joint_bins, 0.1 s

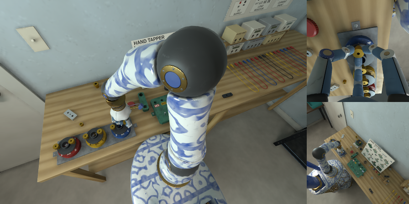R joints 1 7 31 134 -5 40 -107, 333 148 81, 1 0 -100, -77 64 -1, 18, tips 0 -16 145, 15 10 146, -14 9 146. Torso joints 522. Base. Head -22 55. Camera 6 124 675, 53 -21 -82, -37 -93 0

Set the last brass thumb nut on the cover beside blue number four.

124 127 124 129 130 127 169 6 128 128 128 128 128 128 128 128 128 128 128 128 128 128 128
